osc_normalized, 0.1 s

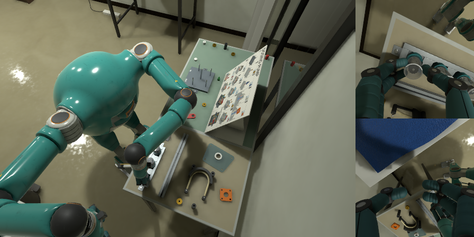R 459 -395 223, 0 0 -100, -96 28 0, 24, tips 0 -21 130, 12 20 131, -12 20 131. L 406 -170 60, -1 -1 -100, -58 82 0, 23, tips 0 20 145, 12 -20 146, -12 -21 146. Base. Camera 675 -294 965, -30 41 -86, 81 58 0

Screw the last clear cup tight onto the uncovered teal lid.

[0.000, 0.000, 0.000, 0.000, 0.000, 0.000, 0.62, 0.000, 0.000, 0.000, 0.000, 0.000, 0.000, 0.000, 0.000, 0.000, 0.000, 0.000, 0.000, 0.000, 0.000, 0.000, 0.58, 0.000, 0.007, 0.000, 0.000, -0.011, -0.002, 0.000, -0.013, 0.000, 0.000, 0.000, 0.000]
